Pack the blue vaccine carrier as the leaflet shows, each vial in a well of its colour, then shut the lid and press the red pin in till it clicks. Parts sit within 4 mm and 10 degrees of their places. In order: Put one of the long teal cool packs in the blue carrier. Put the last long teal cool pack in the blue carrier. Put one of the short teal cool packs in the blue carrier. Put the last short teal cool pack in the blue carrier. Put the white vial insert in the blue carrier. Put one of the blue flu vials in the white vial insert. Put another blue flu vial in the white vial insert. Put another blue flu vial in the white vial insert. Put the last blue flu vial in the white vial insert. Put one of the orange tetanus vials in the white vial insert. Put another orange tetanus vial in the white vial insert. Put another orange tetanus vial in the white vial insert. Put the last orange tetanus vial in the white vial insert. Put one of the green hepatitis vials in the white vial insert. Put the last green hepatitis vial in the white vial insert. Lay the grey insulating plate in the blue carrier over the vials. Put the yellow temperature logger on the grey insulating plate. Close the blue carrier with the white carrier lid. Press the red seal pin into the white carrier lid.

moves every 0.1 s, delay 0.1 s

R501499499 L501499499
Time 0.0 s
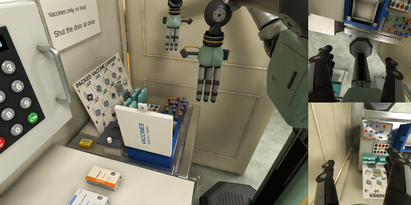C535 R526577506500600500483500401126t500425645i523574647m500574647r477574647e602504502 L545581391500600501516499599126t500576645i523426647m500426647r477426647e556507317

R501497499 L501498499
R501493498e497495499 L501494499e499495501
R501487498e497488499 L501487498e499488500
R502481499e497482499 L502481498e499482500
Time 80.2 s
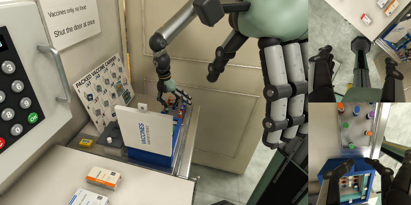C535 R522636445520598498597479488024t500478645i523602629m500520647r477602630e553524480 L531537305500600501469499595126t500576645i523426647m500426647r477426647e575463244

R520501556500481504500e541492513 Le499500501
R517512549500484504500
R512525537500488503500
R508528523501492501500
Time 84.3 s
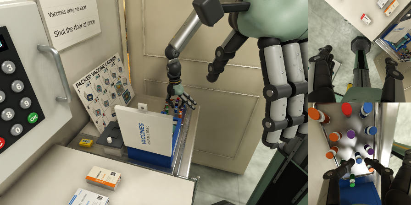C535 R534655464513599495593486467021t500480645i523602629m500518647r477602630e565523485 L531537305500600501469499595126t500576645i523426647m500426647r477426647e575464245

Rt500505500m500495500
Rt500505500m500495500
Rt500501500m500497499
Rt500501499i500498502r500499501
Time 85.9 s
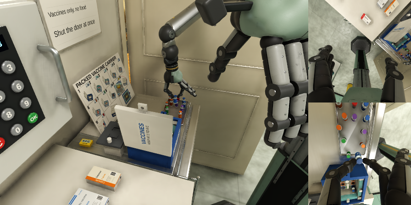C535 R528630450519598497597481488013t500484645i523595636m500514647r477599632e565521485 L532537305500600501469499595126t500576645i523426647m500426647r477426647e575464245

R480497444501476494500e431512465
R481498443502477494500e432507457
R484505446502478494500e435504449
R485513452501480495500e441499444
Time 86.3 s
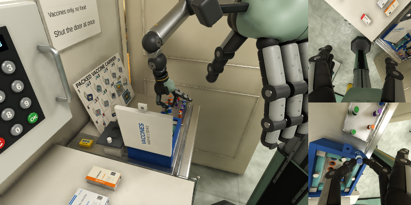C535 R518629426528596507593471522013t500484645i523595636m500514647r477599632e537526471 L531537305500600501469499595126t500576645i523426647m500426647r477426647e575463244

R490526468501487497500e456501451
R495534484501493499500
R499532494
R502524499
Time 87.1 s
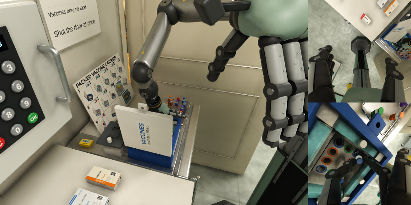C535 R512646412530594516584466542013t500484645i523595636m500514647r477599632e517531448 L531537306500600501469499595126t500576645i523426647m500426647r477426647e575463245

hold
hold
hold
R502500499
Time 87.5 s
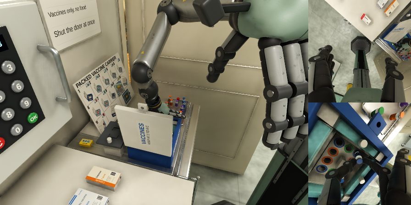C535 R512646411530594515584466542013t500484645i523595636m500514647r477599632e517531448 L531537305500600501469499595126t500576645i523426647m500426647r477426647e575463244

R501502498500500499500
R501502498
R501502498
R500502498
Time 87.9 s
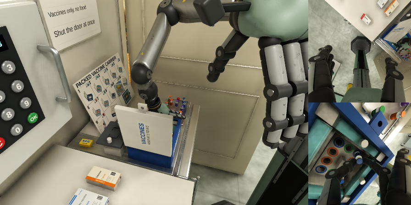C535 R512647411531594515584465542013t500484645i523595636m500514647r477599632e516531448 L531537305500600501469499595126t500576645i523426647m500426647r477426647e575463244

R499501499
R500501500500500501500
R502502500499500502500
R504503500499500502500
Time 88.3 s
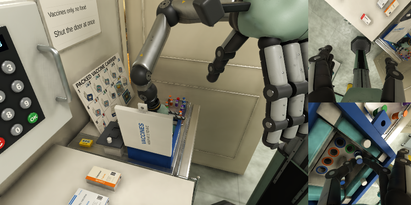C535 R512648411531594515584466542013t500484645i523595636m500514647r477599632e516532447 L531537305500600501469499595126t500576645i523426647m500426647r477426647e575463244

R503503500499500502500
hold
hold
R502499499
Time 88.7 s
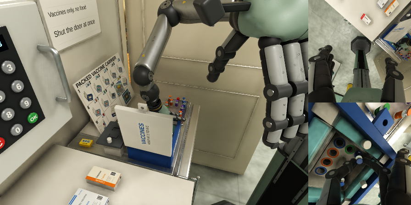C535 R512650411529595514585468542013t500484645i523595636m500514647r477599632e517533448 L531537305500600501469499595126t500576645i523426647m500426647r477426647e575463244

hold
Ri500504497m500498499
Rt500501500i500501499m500499500
R501498500t500499500i500499500m500501500
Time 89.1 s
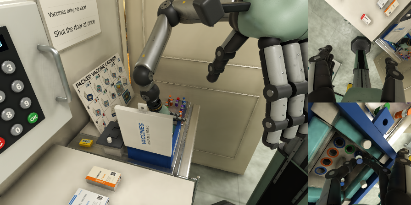C535 R512650411528595514585468542013t500484645i523595635m500514647r477599632e517533448 L531537305500600501469499595126t500576645i523426647m500426647r477426647e575463244

Ri500499501
Rt500499500i500497502m500501500
Rt500498500m500501500
Rt500497500i500499501m500502500
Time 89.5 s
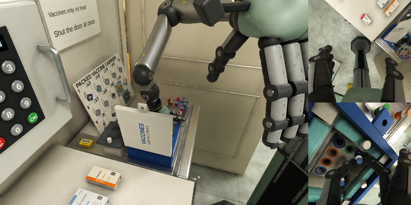C535 R512650411529595514585468542015t500483645i523595636m500515647r477599632e517532449 L531537305500600501469499595126t500576645i523426647m500426647r477426647e575463244

Rt500498500m500502500
Ri500506495r500502498
Ri500507495
Ri500504496r500503498
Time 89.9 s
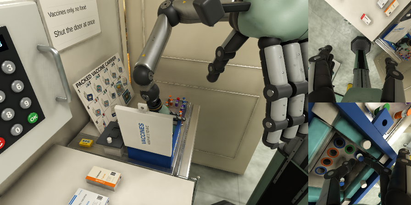C535 R512650411529595514585468542019t500481645i523595636m500517647r477600632e517532449 L531537305500600501469499595126t500576645i523426647m500426647r477426647e575463244

Ri500504496r500504497
R501492500i500504496r500503497
R502482500
R505471507499500501500t500498500m500502500r500501499
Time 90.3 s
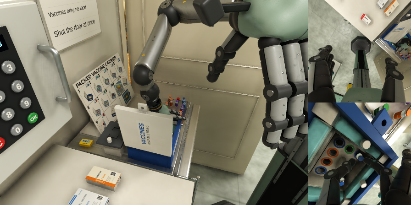C535 R512649411529595514585468542019t500481645i523600631m500518647r477602630e517532449 L531537305500600501469499595126t500576645i523426647m500426647r477426647e575463244

R510465518r500503497
R517473532498500502500i500501500
R523487543497499503500
R527495550497499504500
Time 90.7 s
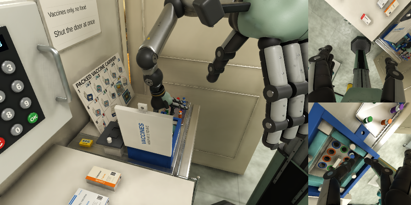C535 R516636419527596512586471543022t500479645i523603629m500519647r477601631e526525461 L531537305500600501469499595126t500576645i523426647m500426647r477426647e575463244

R527499550496499504500
R527501549496499503500
R528501550497498503500
R527500549497498503500e566498523
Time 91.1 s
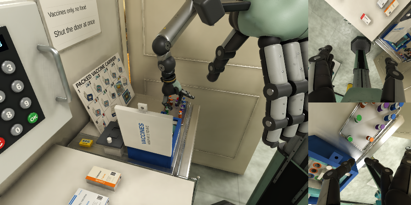C535 R528636441521597506586478546023t500479645i523603629m500519647r477601631e552523480 L531537306500600501469499595126t500576645i523426647m500426647r477426647e575463244

R527500550497499503500e565500517
R527501550497499503500
R527502551497499503500
R522512543497499503500
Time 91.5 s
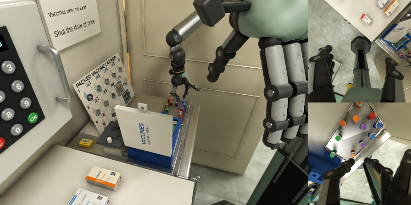C535 R540637463517599501586485549023t500479645i523603629m500519647r477601631e581523488 L531537305500600501469499595126t500576645i523426647m500426647r477426647e575463244

R517524532498499502500e515501500
R510527519e501505500
R504523507500500501500
R501513500
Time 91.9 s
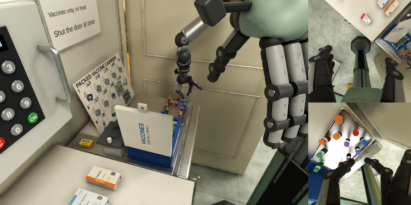C535 R548645477514599498586489550023t500479645i523603629m500519647r477601631e589523488 L531537305500600501469499595126t500576645i523426647m500426647r477426647e575464245

R501504499
hold
hold
R502499499
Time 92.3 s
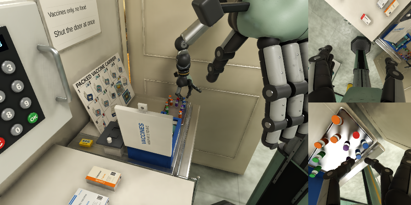C535 R547649478514599498586489550023t500479645i523603629m500519647r477601631e587523488 L531537305500600501469499595126t500576645i523426647m500426647r477426647e575464245

hold
hold
hold
hold
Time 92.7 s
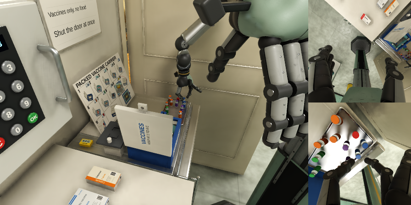C535 R548649478514599498586489550023t500479645i523603629m500519647r477601631e587523488 L531537305500600501469499595126t500576645i523426647m500426647r477426647e575464245

hold
R502506498e491497500
R502512497e481496499
R502514497e479497499
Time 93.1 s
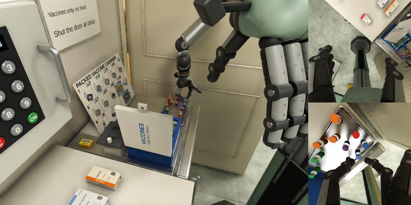C535 R548651477514599498586489550023t500479645i523603629m500519647r477601631e586523488 L532537305500600501469499595126t500576645i523426647m500426647r477426647e575464245

R500513498499500500500t500503500m500497500r500502498e481499498
R501508499t500506500m500493500e488499499
R502502499e493498499
Rt500506499m500493499
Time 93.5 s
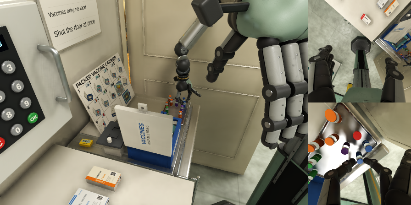C535 R547656477514599497586489550016t500482645i523603629m500516647r477600632e578522488 L531537305500600501469499595126t500576645i523426647m500426647r477426647e575463244

Rt500506499m500493499
Rt500502499i500499501m500496498r500502498
Ri500498502r500501499
Rr500501499
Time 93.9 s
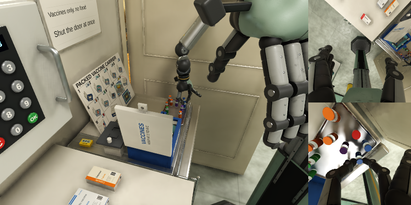C535 R548656477514599497586489550012t500484645i523602629m500513647r477599632e578522487 L531537305500600501469499595126t500576645i523426647m500426647r477426647e575463244

Ri500498502r500501499
R501497499
R501489499
R502478500e511490501 Le499500502
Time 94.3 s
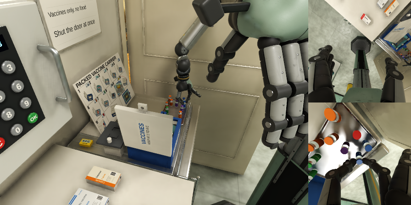C535 R548655477514599497586490550012t500484645i523600631m500513647r477598634e578522487 L531537305500600501469499595126t500576645i523426647m500426647r477426647e575463244

R502465500
R501457498
R496454492
R491456484500499501500
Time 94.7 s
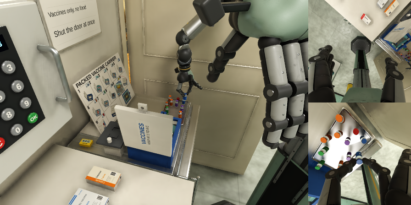C535 R547639476513599497586490550012t500484645i523600632m500513647r477597634e588516488 L531537305500600501469499595126t500576645i523426647m500426647r477426647e575463244

R483469470499498502500e501501500
R475484458499497502500e483510501
R468493451498497503500
R467497450498497504500
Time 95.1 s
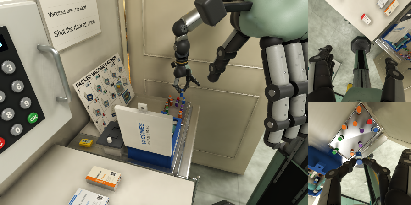C535 R538628462510599497584493553012t500484645i523600632m500513647r477597634e589516488 L532537305500600501469499595126t500576645i523426647m500426647r477426647e575463244

R468499448498497504500
R469499448498498503500
R469498448498498503500
R469499447498497504500
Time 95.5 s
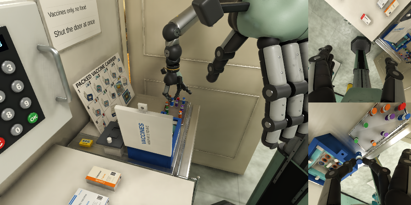C535 R523628440505600495583499556012t500484645i523600632m500513647r477597634e570520486 L531537305500600501469499595126t500576645i523426647m500426647r477426647e575463244

R469499449498497504500
R470499450497497503500
R470499449497497503500
R470500450498498504500e455505472
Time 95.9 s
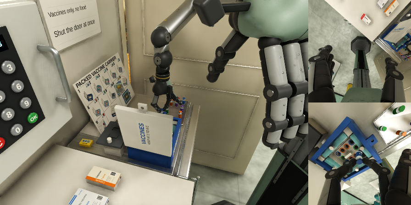C535 R508628418501600491580505560012t500484645i523600632m500513647r477597634e549524478 L531537305500600501469499595126t500576645i523426647m500426647r477426647e575463244

R472505452498498504500
R475512456498498503500
R484526469498499502500
R491535483
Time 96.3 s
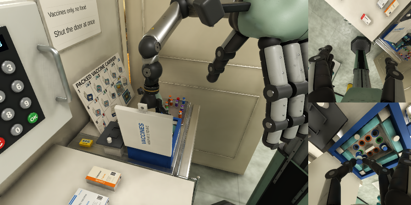C535 R495633398497599489578510562012t500484645i523600632m500513647r477597634e530527465 L531537305500600501469499595126t500576645i523426647m500426647r477426647e575463244

R497534494
R501525499
R502513500
hold
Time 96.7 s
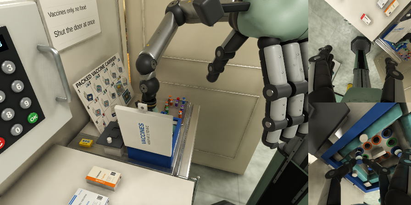C535 R493646395496599488577510562012t500484645i523600632m500513647r477597634e525534459 L531537306500600501469499595126t500576645i523426647m500426647r477426647e575463245

R501499499500499501500
hold
R502499500
hold
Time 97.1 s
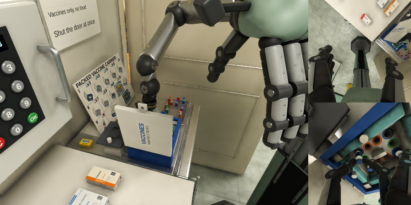C535 R493646395495599488577511563012t500484645i523600632m500513647r477597634e525534459 L531537305500600501469499595126t500576645i523426647m500426647r477426647e575463244

hold
hold
hold
R501501500499500501500
R501503502498500502500
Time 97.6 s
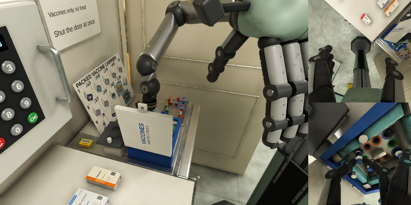C535 R493646395495599488577511563012t500484645i523600632m500513647r477597634e526534459 L531537305500600501469499595126t500576645i523426647m500426647r477426647e575463245

R502504502
R502503500
R502502499
R503501500
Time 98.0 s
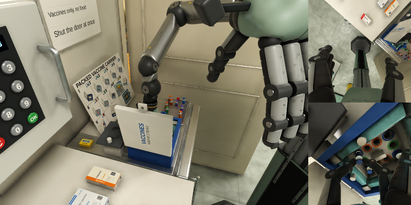C535 R494648396494599486577513563012t500484645i523600632m500513647r477597634e527535460 L531537305500600501469499595126t500576645i523426647m500426647r477426647e575463245

R502501501499500499500
R500501500499500498500
R499502500498499497500
R499503500498499497500
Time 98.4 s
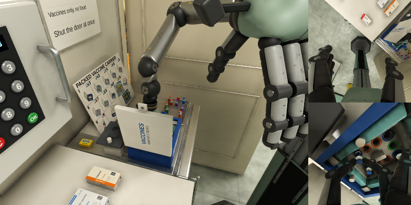C535 R494649396495599485577513563012t500484645i523600632m500513647r477597634e527535460 L531537305500600501469499595126t500576645i523426647m500426647r477426647e575463245

hold
hold
hold
Rt500501500m500499500r500501499
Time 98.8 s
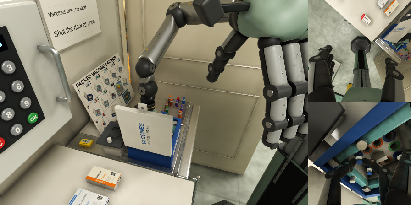C535 R493650396499599484577512563012t500484645i523601631m500513647r477597634e526536459 L531537305500600501469499595126t500576645i523426647m500426647r477426647e575463245

Rt500501500i500501500m500499500r500501500
Rt500499500m500501500
Rr500501499
Rt500498500m500501500r500500501
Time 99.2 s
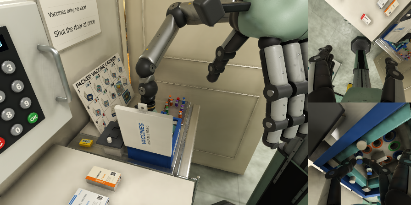C535 R493650396498599484577512563014t500483645i523601631m500514647r477597634e526536459 L531537305500600501469499595126t500576645i523426647m500426647r477426647e575463245

Rt500498500m500501500r500501500
Rt500498500m500502500r500499501
Rr500499500
Rr500501500
